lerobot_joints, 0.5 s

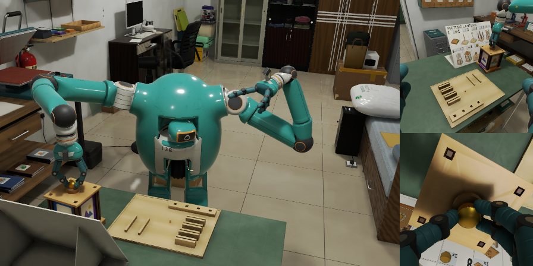R joints 108 83 -86 96 -74 86 119, 496 -341 191, 1 1 -100, -11 99 1, 15, tips 0 -16 144, 12 16 146, -12 17 146. L joints 34 60 62 142 -61 90 -71, 279 248 414, 59 -75 -29, -78 -62 2, 126, tips 0 75 145, 12 -74 147, -12 -74 147. Torso joints 452. Base. Camera 1618 30 873, -91 4 -40, 2 100 4
{"right_j1.pos": 108.2, "right_j2.pos": 83.4, "right_j3.pos": -86.5, "right_j4.pos": 96.0, "right_j5.pos": -74.4, "right_j6.pos": 86.0, "right_j7.pos": 118.8, "right_grip.pos": 12, "right_thumb_x.pos": 0.0, "right_thumb_y.pos": -15.8, "right_thumb_z.pos": 144.4, "right_index_x.pos": 11.5, "right_index_y.pos": 15.9, "right_index_z.pos": 145.6, "right_middle_x.pos": -11.5, "right_middle_y.pos": 16.7, "right_middle_z.pos": 145.7, "left_j1.pos": 34.4, "left_j2.pos": 59.7, "left_j3.pos": 62.4, "left_j4.pos": 142.0, "left_j5.pos": -60.5, "left_j6.pos": 89.6, "left_j7.pos": -71.5, "left_grip.pos": 100, "left_thumb_x.pos": 0.0, "left_thumb_y.pos": 75.1, "left_thumb_z.pos": 145.4, "left_index_x.pos": 11.5, "left_index_y.pos": -74.1, "left_index_z.pos": 146.5, "left_middle_x.pos": -11.5, "left_middle_y.pos": -74.1, "left_middle_z.pos": 146.5, "t1.pos": 452.4, "forward.pos": 0.0, "left.pos": 0.0, "turn_left.pos": 0.0}

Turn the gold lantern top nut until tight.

{"right_j1.pos": 108.1, "right_j2.pos": 83.4, "right_j3.pos": -86.1, "right_j4.pos": 95.9, "right_j5.pos": -74.4, "right_j6.pos": 86.1, "right_j7.pos": 121.2, "right_grip.pos": 0, "right_thumb_x.pos": 0.0, "right_thumb_y.pos": 14.0, "right_thumb_z.pos": 127.5, "right_index_x.pos": 11.5, "right_index_y.pos": -7.0, "right_index_z.pos": 136.4, "right_middle_x.pos": -11.5, "right_middle_y.pos": -8.6, "right_middle_z.pos": 134.5, "left_j1.pos": 34.5, "left_j2.pos": 59.8, "left_j3.pos": 62.4, "left_j4.pos": 142.0, "left_j5.pos": -60.5, "left_j6.pos": 89.5, "left_j7.pos": -71.5, "left_grip.pos": 100, "left_thumb_x.pos": 0.0, "left_thumb_y.pos": 75.2, "left_thumb_z.pos": 145.4, "left_index_x.pos": 11.5, "left_index_y.pos": -74.1, "left_index_z.pos": 146.5, "left_middle_x.pos": -11.5, "left_middle_y.pos": -74.1, "left_middle_z.pos": 146.5, "t1.pos": 452.1, "forward.pos": 0.1, "left.pos": 0.1, "turn_left.pos": 0.0}
